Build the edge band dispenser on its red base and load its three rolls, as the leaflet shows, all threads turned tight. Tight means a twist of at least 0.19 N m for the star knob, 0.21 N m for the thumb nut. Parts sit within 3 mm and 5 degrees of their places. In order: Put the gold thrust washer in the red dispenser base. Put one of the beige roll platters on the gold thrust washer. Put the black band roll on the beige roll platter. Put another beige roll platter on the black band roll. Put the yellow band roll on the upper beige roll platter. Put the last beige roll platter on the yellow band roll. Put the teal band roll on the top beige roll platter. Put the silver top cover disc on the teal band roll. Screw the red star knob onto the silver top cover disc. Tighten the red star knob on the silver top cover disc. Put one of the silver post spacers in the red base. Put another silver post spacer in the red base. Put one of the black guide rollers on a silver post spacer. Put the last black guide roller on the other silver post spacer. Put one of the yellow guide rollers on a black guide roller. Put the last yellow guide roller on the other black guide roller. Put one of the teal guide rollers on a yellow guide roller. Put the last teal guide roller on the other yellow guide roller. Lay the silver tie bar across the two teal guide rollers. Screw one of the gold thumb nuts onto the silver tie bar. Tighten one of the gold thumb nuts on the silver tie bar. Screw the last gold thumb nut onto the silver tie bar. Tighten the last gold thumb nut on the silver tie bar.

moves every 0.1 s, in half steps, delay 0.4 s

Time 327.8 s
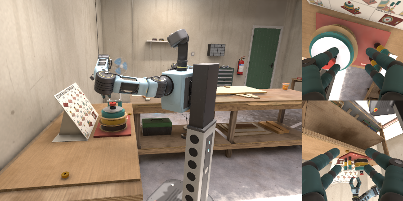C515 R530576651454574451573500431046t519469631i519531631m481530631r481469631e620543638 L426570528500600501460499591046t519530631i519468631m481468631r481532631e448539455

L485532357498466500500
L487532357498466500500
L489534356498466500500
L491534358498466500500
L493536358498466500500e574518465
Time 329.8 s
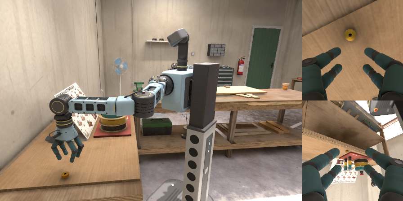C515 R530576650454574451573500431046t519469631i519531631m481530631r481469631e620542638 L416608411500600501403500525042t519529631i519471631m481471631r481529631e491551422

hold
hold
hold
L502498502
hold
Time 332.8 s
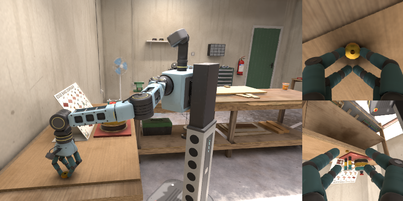C515 R530576650454574451573500431046t519469631i519531631m481530631r481469631e620543638 L416619410500600500403500524021t519518630i519481631m481494625r481505625e490554423

L502472500
hold
hold
hold
hold
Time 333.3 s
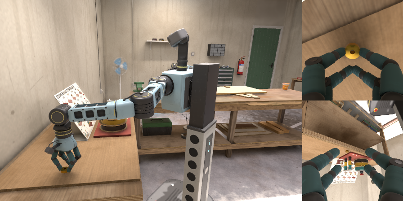C515 R530576650454574451573500431046t519469631i519531631m481530631r481469631e620543638 L416612410500600500403500524021t519518630i519481631m481495626r481506626e491552422

R502492500 L502492502
R502480500e500486500 L502480502e502486500
R502464500e500470500 L502464500e502470500
R502450500e500458500 L502448500e500458500
R502448500e500456500 L502446500e500454500
R502450500e500456500 L502448500e500454500
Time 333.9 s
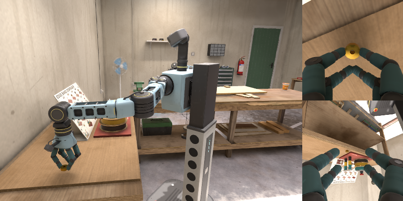C515 R530575650454574451573500431046t519469631i519531631m481530631r481469631e620542638 L416611410500600500403500524021t519518630i519481631m481495626r481506626e491551422

R502452500e500456500 L502450500e500454500
R502454500e500456500 L502454500e500454500
R502456500e500456500 L502456500e500456500
R502458500e500456500 L502458500e500456500
R502456500e500456500 L502454500e500456500
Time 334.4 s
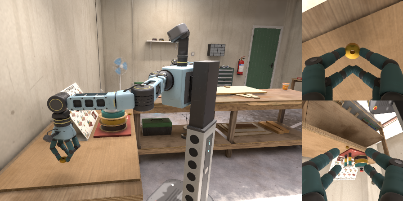C515 R530564650454574451573500431046t519469631i519531631m481530631r481469631e620533638 L416600410500600500403500524021t519518630i519481631m481495626r481506626e491542422

R502456500e500456500 L502454500e500456500
R502456500e500456500 L502454500e500456500
R502456500e500456500 L502454500e500456500
R502456500e500456500 L502456500e500456500
R502458500e500456500 L502458500e500456500
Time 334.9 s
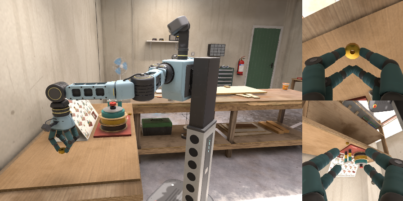C515 R530555650454574451573500431046t519469631i519531631m481530631r481469631e620523638 L416590410500600500403500524021t519518630i519481631m481495626r481506626e491532422

R502458500e500456500 L502458500e500456500
R502460500e500456500 L502458500e500458500
R502468500e502456500 L500466500e500460500
hold
hold
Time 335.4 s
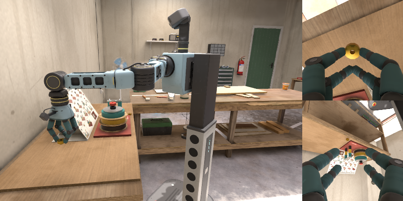C515 R530545650454574451573500431046t519469631i519531631m481530631r481469631e620513638 L416581410500600500403500524021t519518630i519481631m481495626r481506626e491522422

L502498500
hold
hold
L504494524
L505492554
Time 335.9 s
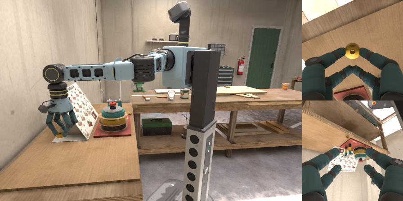C515 R530540650454574451573500431046t519469631i519531631m481530631r481469631e620508638 L416576410500600500403500524021t519518630i519481631m481495626r481506626e491517422

L506488592500494500500
L508486620500488500500e506502500
Re500500500 L509484638500478500500e498502502
L509482646502472500500e490504503
L512484648502466500500
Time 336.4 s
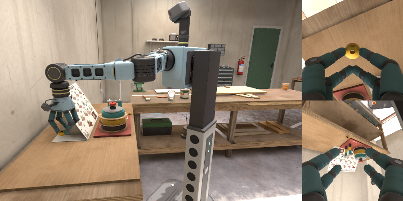C515 R530540650454574451573500431046t519469631i519531631m481530631r481469631e620508638 L416575418500600500403500523021t519518630i519481631m481495626r481506626e492516422

L512482648502462500500
L512482648502458500500
L512482648502456500500
L512482648502454500500e433496524
L514482649502452500500e422496533
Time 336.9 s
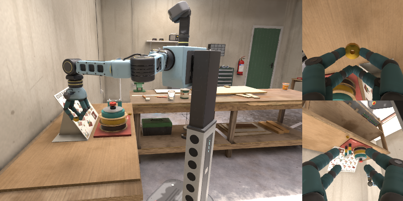C515 R530540650454574451573500431046t519469631i519531631m481530631r481469631e620508638 L418572449500600499400500502021t519518630i519481631m481495626r481506626e490516423

L514480647502450500500
L516482647502450500500
L518486647502450500500
L520490649502450500500
L522494649502450500500
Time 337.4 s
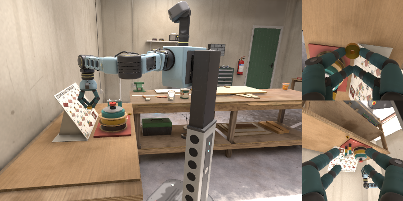C515 R530540650454574451573500431046t519469631i519531631m481530631r481469631e620508638 L420568482499600499406499467021t519518630i519481631m481495626r481506626e475514428

L522498649502450500500
L524504647502452500500e419478607
L524508647502452500500
L524512647502454502500
L526516647502456502500
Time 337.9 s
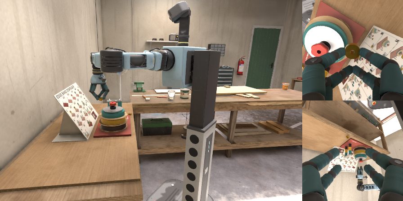C515 R530540650454574451573500431046t519469631i519531631m481530631r481469631e620508638 L424566515500600499425499434021t519518630i519481631m481495626r481506626e454510445

L526520647502460500500t500480492i500532483
L525522643504464500500
L525524633504468500500
R502498498 L522524617504474502500
L518522585502484502500
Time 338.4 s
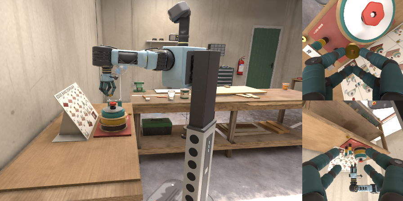C515 R530540650454574451573500431046t519469631i519531631m481530631r481469631e620508638 L429569547500600498451498413021t519518630i519481631m481495626r481506626e441507472

L511518553502492502500e502504560
Re498500502 L506512526e502500530
hold
hold
hold
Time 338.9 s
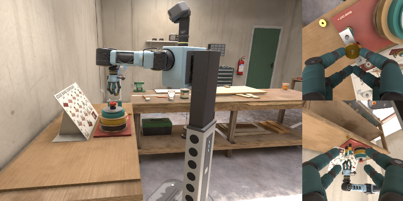C515 R530540651454574451573500431046t519469631i519531631m481530631r481469631e620507637 L433575570500600499467499406021t519518630i519481631m481495626r481506626e439509495

hold
hold
hold
L500498494
hold
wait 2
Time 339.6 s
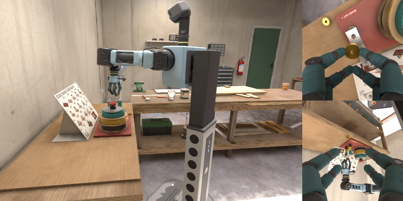C515 R530540651454574451573500431046t519469631i519531631m481530631r481469631e620508638 L434575572500600499467499406021t519518630i519481631m481495626r481506626e439509496

hold
L512504493
L523508488
L527514486
L523516488
L515512491
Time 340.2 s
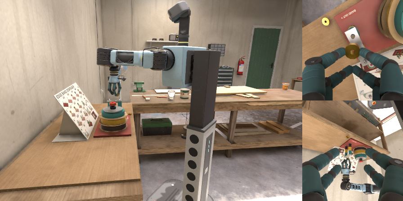C515 R530540651454574451573500431046t519469631i519531631m481530631r481469631e620508638 L434576571500600499467499406021t519518630i519481631m481495626r481506626e439509496

L508506495
hold
hold
hold
L500504496
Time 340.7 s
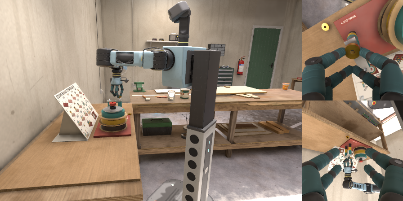C515 R530540651454574451573500431046t519469631i519531631m481530631r481469631e620508638 L438578570499600499467499406021t519518630i519481631m481495626r481506626e439510494

L500508496
L500512496
L500512498
L500508498
L502504498
hold
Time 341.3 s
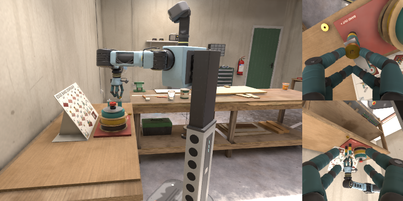C515 R530540651454574451573500431046t519469631i519531631m481530631r481469631e620508637 L438580570500600499467499406021t519518630i519481631m481495626r481506626e439511494

hold
L504500502500528500500
L506500506500558500500
L511500509500596500500
L515500511500620500500
L519500509500636500500
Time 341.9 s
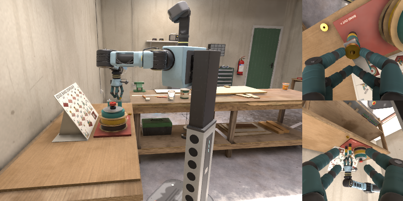C515 R530540651454574451573500431046t519469631i519531631m481530631r481469631e620508637 L438581570500600500463499407021t519518630i519481630m481495626r481506626e439511495

L522500507500642500500e501498512
L524500500500644500500e501496508
L524500496500642500500e500496504
L524500492500642500500e500498498
L521500487500642500500e498500494
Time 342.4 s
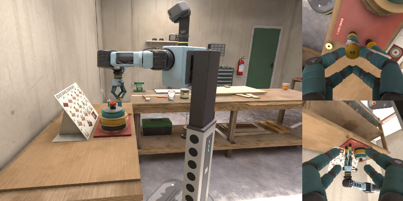C515 R530540651454574451573500431046t519469631i519531631m481530631r481469631e620508637 L441581573500600500405500469021t519518630i519481630m481495626r481506626e439512497

L519500483500642500500e499500490
L515500479500642500500e499498486
L511500477500642498500e499498482
L506500476500642498500e499498480
L500500474500642498500e499500478
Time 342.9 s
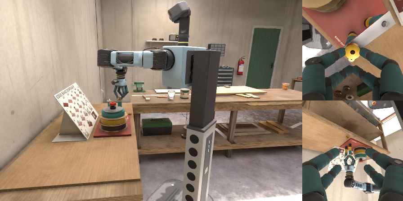C515 R530540651454574451573500431046t519469631i519531631m481530631r481469631e620508638 L446581572499600500429500570021t519518630i519481630m481495626r481506626e439511496

L496500474502642500500e499500478
L492500476502642500500e499500480
L487500479500642500500e501498484
L483500483500642500500e499500490
L481500487500642500500e499502492
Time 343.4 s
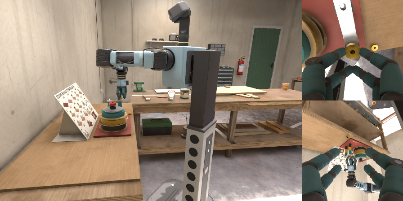C515 R530540651454574451573500431046t519469631i519531631m481530631r481469631e620508638 L447581567500600500530500596021t519518630i519481630m481495626r481506626e439511492

L479500491500642500500e502500494
L478500495500644500500e500498500
L478500501500644500500
L480500507500644500500
L483500511500642500500
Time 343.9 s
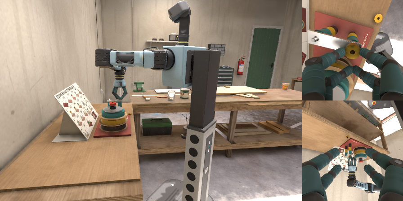C515 R530540651454574451573500431046t519469631i519531631m481530631r481469631e620507638 L443581564500600500598500518021t519518630i519481630m481495626r481506626e438510489

L487500513500640500500
L491500515500628500500
L495500514500608500500
L499500508500570500500e501498514
Le501496508
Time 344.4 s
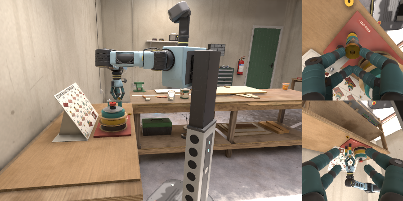C515 R530540650454574451573500431046t519469631i519531631m481530631r481469631e620508638 L439581565500600500561499421021t519518630i519481630m481495626r481506626e438511490

hold
L502500498
hold
Lt500485495i501525489m500512494r500487494
L502498498500498500500t500495498i500509497m500504498r500496498
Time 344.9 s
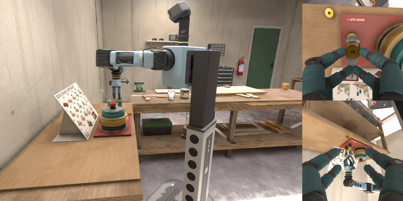C515 R530540651454574451573500431046t519469631i519531631m481530631r481469631e620507638 L438581567500600499516499401021t519518630i519481630m481495626r481506626e439511493

L502496498500496500500t500501500i500499500m500499500r500501500
L502496496500494500500t500503500i500497500m500497500r500503500
L502496496500488500500t500504500i500495500m500496500r500505500
L501498492500466500500t500509500i500490500m500485503r500515503
L503500488500440500500t500507500i500493500m500483503r500516503
L507500484500410500500t500504500i500496500m500485503r500514503
L511500481500388500500m500490502r500509502
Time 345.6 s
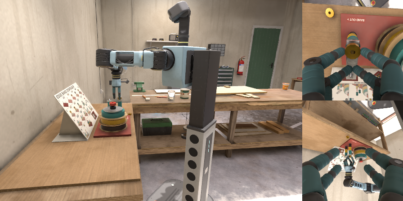C515 R530540651454574451573500431046t519469631i519531631m481530631r481469631e620507638 L438581567500600499519499402028t519522631i519478631m481492627r481509627e439510492

Re498502500 L515498483500374500500e499496486
L517498485500368500500r500503501e499496490
L519498489500366500500e500496494
L522500493500366500500e502498494
L522500497500368500500r500501500e500498502
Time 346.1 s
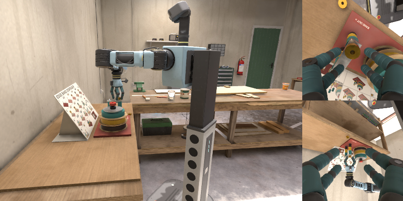C515 R530540651454574451573500431046t519469631i519531631m481530631r481469631e620507638 L440581565501600499577499436041t519528631i519472631m481474630r481526630e438511490

L522500503500368500500
L520498507500368500500
L519500509500366500500
L515498513500366500500
L511498515500366500500
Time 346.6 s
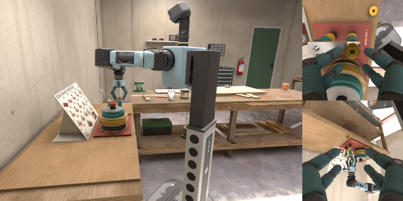C515 R530540651454574451573500431046t519469631i519531631m481530631r481469631e620508638 L444581564501600500595499532041t519528631i519472631m481473631r481528631e438510489

L507500518500368500500e502496526
L503500518500368500500e500500524
L499500518500368500500e504498524
L495498518500366500500
L491500515500366500500
